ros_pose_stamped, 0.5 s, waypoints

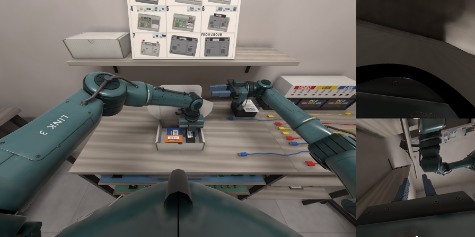R 556 -150 1042, -2 100 -3, -100 -2 -1, 34. L 491 -60 823, -2 0 -100, 1 -100 0, 46. Base. Head 0 45. Camera 111 0 1318, 71 0 -71, 0 -100 0
right_pose: {position: {x: 0.5559, y: -0.1504, z: 1.0421}, orientation: {x: -0.517, y: 0.498, z: 0.495, w: 0.490}}
right_gripper: {position: 0.0341}
left_pose: {position: {x: 0.4908, y: -0.0603, z: 0.8228}, orientation: {x: 1.000, y: 0.007, z: -0.009, w: 0.000}}
left_gripper: {position: 0.0457}
base: {forward: 0.0000, left: 0.0000, turn_left: 0.000}
head: {pan: 0.001, tilt: 0.785}

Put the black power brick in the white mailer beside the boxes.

right_pose: {position: {x: 0.5594, y: -0.1448, z: 1.0448}, orientation: {x: -0.498, y: 0.505, z: 0.500, w: 0.497}}
left_pose: {position: {x: 0.4910, y: -0.0601, z: 0.8160}, orientation: {x: 1.000, y: 0.007, z: -0.008, w: 0.001}}
left_gripper: {position: 0.0565}
head: {pan: 0.003, tilt: 0.784}
